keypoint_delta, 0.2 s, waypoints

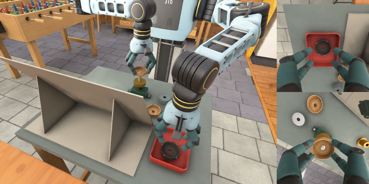R 18 323 550, 0 100 1, -97 0 -23, 40, tips 19 -28 131, 19 28 131, -19 28 131, -19 -28 131. L 114 375 260, 0 100 0, -93 0 37, 48, tips 18 32 131, 19 -32 131, -19 -32 131, -19 32 131. Base. Camera 458, 2 63 78, 100 -3 0

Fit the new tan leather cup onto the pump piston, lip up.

R500512500485499496515499503t499512497i500479494m500480494r500521494 Lt500500500i500500500m500500500r500500500
